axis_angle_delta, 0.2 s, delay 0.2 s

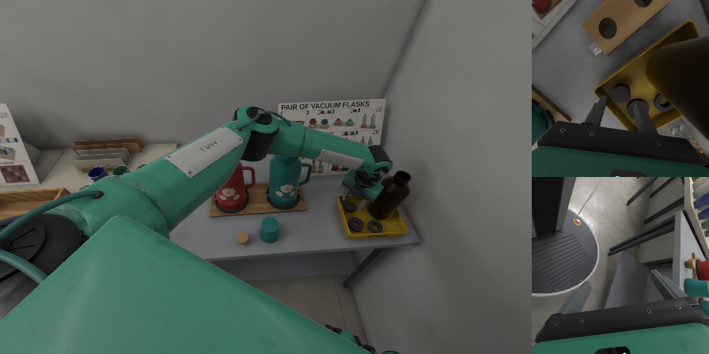R 218 -61 -6, -5 74 -68, 32 65 69, 110. L 658 -40 67, 0 1 -100, -28 -96 -1, 50. Base. Head 27 50. Camera 123 34 736, 57 29 -77, 45 -89 0

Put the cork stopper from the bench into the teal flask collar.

right position: 0.0 0.0 0.0; rotation: -0.56 -0.82 -0.10 0.1
left position: -7.7 4.4 2.5; rotation: -0.04 0.06 1.00 3.9; gripper: 5.3
base: 0.0 0.0 0.0
